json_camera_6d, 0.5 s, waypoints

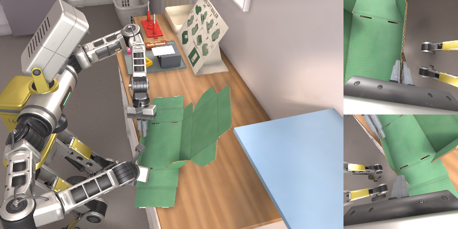R -118 203 1138, 14 12 98, 97 17 -16, 0. L -119 77 1288, 2 92 39, -97 -7 22, 6. Base. Camera 1817, 2 -71 -70
{"right": {"position": [-0.118, 0.203, 1.138], "rotation": [0.189, -0.978, 0.089, 0.972, 0.174, -0.159], "gripper": 0.000}, "left": {"position": [-0.119, 0.077, 1.288], "rotation": [-0.228, 0.383, -0.895, -0.974, -0.073, 0.216], "gripper": 0.006}, "base": [0.000, 0.000, 0.000]}

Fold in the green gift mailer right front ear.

{"right": {"position": [-0.103, 0.169, 1.184], "rotation": [0.056, -0.994, 0.095, 0.998, 0.054, -0.027], "gripper": 0.000}, "left": {"position": [-0.120, 0.083, 1.285], "rotation": [-0.251, 0.375, -0.892, -0.968, -0.091, 0.234], "gripper": 0.000}, "base": [0.000, 0.000, 0.000]}
